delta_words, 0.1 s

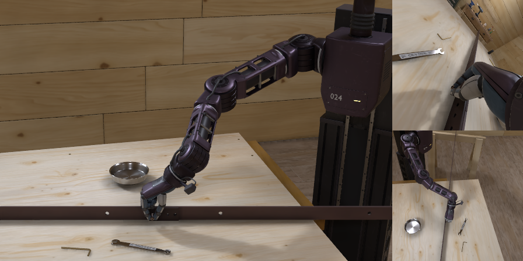R -98 855 1489, -6 99 8, -100 -5 -4, 0, tips 13 32 105, 14 47 105, 5 37 60, -8 34 53, -18 33 48. Camera 886, 1 38 93, 100 -2 0

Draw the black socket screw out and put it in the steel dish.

R up 23 near 2t500505499i501495498m500500500r500500500l500500500
